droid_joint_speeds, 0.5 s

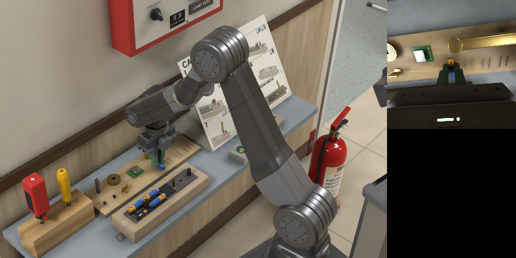R joints -18 43 87 0 50 9, 557 89 36, 0 0 -100, 14 -99 0, 13. Torso joints 381. Base. Camera -528 786 1204, 62 -47 -63, -60 -80 1

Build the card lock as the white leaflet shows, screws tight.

[-0.30, -0.28, 0.18, -0.02, 0.10, 1.43, 1.00, 0.000, 0.000, 0.000, 0.000]
